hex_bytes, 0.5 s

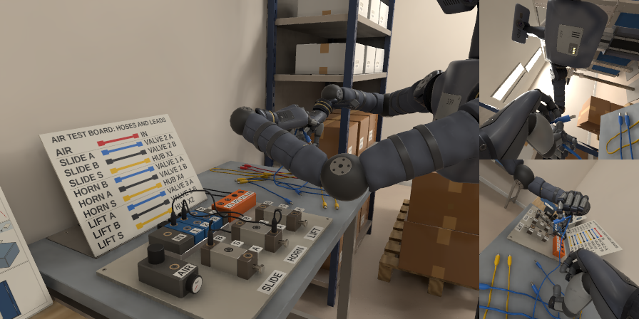R 224 263 1129, -16 98 -14, -71 -21 -67, 14, tips 17 26 106, 17 68 108, 7 44 74, -10 40 66, -21 39 59. L 195 192 1004, 48 56 67, -81 58 10, 1, tips 17 -34 107, 19 -55 109, 6 -45 62, -10 -43 56, -22 -42 51. Base. Camera 1251, 0 25 97, 100 0 0

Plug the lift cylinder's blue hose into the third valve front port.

72A66C89DA427C2BD2D95800800800800800800800800800800800800800800800800800800800800800FFF800800800800800800800800800800800800800800800800800800
